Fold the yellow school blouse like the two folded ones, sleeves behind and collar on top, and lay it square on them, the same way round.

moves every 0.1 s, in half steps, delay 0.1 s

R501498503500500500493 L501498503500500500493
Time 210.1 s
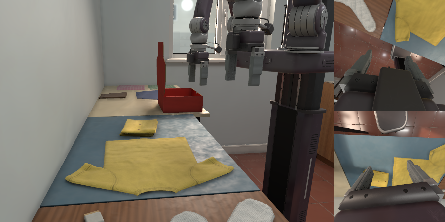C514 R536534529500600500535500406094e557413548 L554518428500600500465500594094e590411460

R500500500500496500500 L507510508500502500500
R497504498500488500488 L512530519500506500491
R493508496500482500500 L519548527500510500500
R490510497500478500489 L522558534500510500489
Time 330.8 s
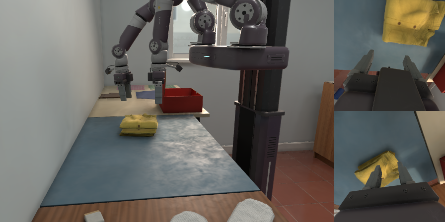C514 R455561568511599502532495595046e495452571 L495554530499600500499500600085e512430520

R538518483499492502483e503494490 L511490453e498492483
R543524481498490503500e504496489 L511492458e496494484
R549532480498490503486e502500485 L509494461500500500503e495492472
R549534480500492504500e498504483 L509494464e497494473
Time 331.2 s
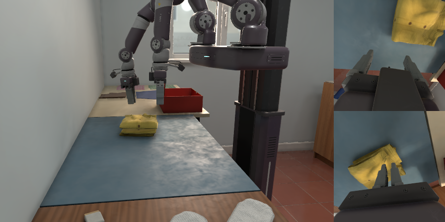C514 R461565565510600502527496596014e496451568 L496553521499600500499500600088e511428514

R545536482501494503500e494508483 L508494466e496494475
R533532487498496503500e494514487 L509494468e495494476
R521532491498498503500 L508496470e493498475
R515528495 L507496472e494496478
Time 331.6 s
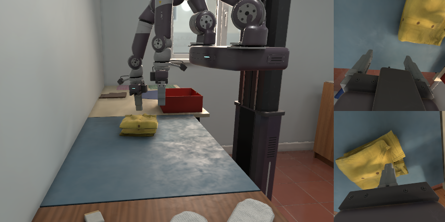C514 R471573561507600502521497598000e495453565 L498552513499600500499500600091e510426509

R511526497501500503500 L508496474e496496479
R505522499 L507496476e497498482
R504520498499500502500 L508498479e496498484
R503516499 L506498482500498500500
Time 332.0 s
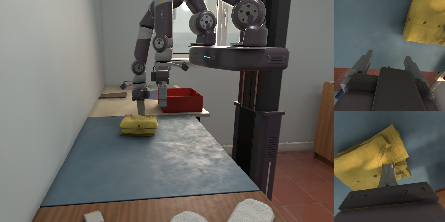C514 R473579560505600502521497598000e495458564 L499551507500600500499500600091e510425505

R502514501 L505498484
R500510500 L504496489
R501508498 L505498491
L503498495
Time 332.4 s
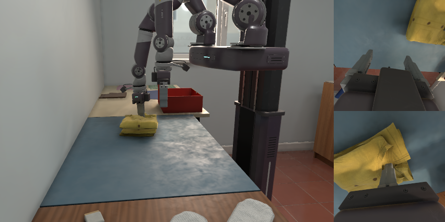C514 R473583560505600501521498598000e494460564 L500551504500600500498500600091e509425502

hold
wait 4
L503500499
hold
hold
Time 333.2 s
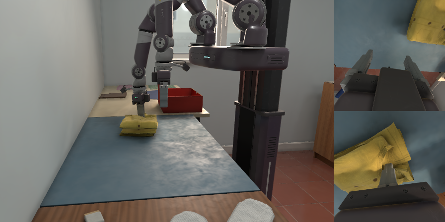C514 R473583560505600501521498598000e494461564 L500551504500600500498500600091e509425502

hold
R503502499
R503504499
R502502501
hold
R502498504
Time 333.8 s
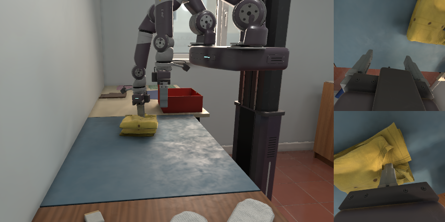C514 R473584560505600501521498598000e494462564 L500551504500600500498500600091e509425502

R501498505
R503500506
R502500508
R501498510
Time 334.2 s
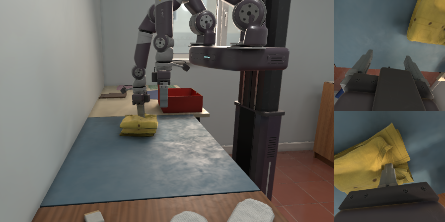C514 R473584561505600501521498598000e493462565 L500551504500600500498500600091e509425502

R501498510
hold
hold
hold
